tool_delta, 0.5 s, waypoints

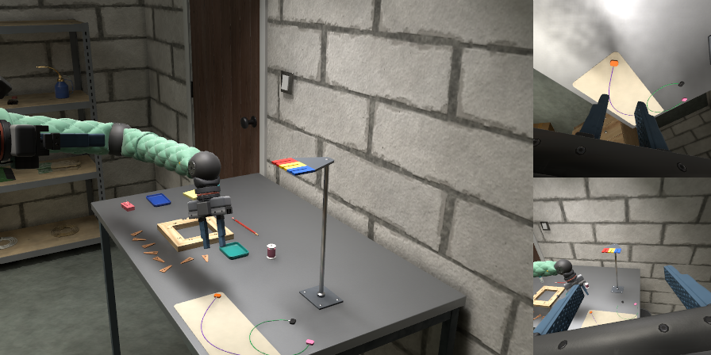R -308 254 902, 78 16 61, 63 -20 -75, 110. L -137 666 1346, 14 91 -39, 92 -26 -29, 36. Camera 1619, 0 33 94, 100 -1 0

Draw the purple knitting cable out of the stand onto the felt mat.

done
